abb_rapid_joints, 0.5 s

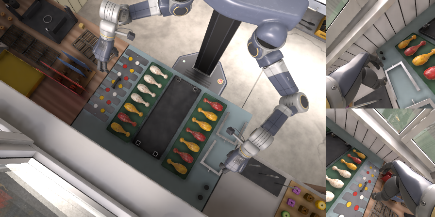R joints 56 75 -36 100 59 -111 19, 484 -332 275, 0 0 -100, 100 0 0, 72, tips 15 3 124, 23 90 126, 6 90 125, -10 40 66, -22 39 59. L joints 59 76 -64 85 62 -78 15, 580 347 162, -1 0 -100, -100 3 1, 34, tips 16 -24 123, 23 -73 125, 6 -73 124, -10 -40 66, -22 -39 59. Torso joints 509. Base. Camera 703 85 1135, -18 -12 -98, -52 85 0
T_ROB_R: MoveAbsJ [55.7,75.1,-36.1,100.3,59.3,-110.5,18.8], vmax, fine, tool0;
T_ROB_R: g_MoveTo 72.5;
T_ROB_R: Set_thumb [14.7,2.8,124.2];
T_ROB_R: Set_index [23.5,90.4,125.6];
T_ROB_R: Set_middle [6.0,90.2,124.8];
T_ROB_R: Set_ring [-10.0,40.0,65.9];
T_ROB_R: Set_little [-21.6,39.3,59.2];
T_ROB_L: MoveAbsJ [59.4,75.7,-64.3,84.5,61.9,-77.9,15.3], vmax, fine, tool0;
T_ROB_L: g_MoveTo 34.1;
T_ROB_L: Set_thumb [15.7,-24.0,123.5];
T_ROB_L: Set_index [23.4,-73.0,125.1];
T_ROB_L: Set_middle [5.8,-73.1,124.4];
T_ROB_L: Set_ring [-9.7,-40.0,65.7];
T_ROB_L: Set_little [-21.5,-39.1,59.2];
Set_torso [508.7];
Set_base [0.0,0.0,0.0];

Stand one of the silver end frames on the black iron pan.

T_ROB_R: MoveAbsJ [55.7,75.2,-36.0,100.3,59.3,-110.6,18.8], vmax, fine, tool0;
T_ROB_R: g_MoveTo 72.6;
T_ROB_R: Set_thumb [14.8,2.6,124.1];
T_ROB_R: Set_index [23.3,90.3,124.8];
T_ROB_R: Set_middle [6.0,90.4,124.8];
T_ROB_R: Set_ring [-10.1,40.2,65.2];
T_ROB_R: Set_little [-21.4,39.3,59.3];
T_ROB_L: MoveAbsJ [53.7,68.3,-68.4,68.0,58.4,-63.4,4.8], vmax, fine, tool0;
T_ROB_L: g_MoveTo 35.4;
T_ROB_L: Set_thumb [14.8,-20.9,124.5];
T_ROB_L: Set_index [23.6,-72.3,125.3];
T_ROB_L: Set_middle [5.8,-72.4,125.3];
T_ROB_L: Set_ring [-10.3,-40.5,66.2];
T_ROB_L: Set_little [-21.2,-39.2,60.0];
Set_base [-0.3,0.2,0.0];
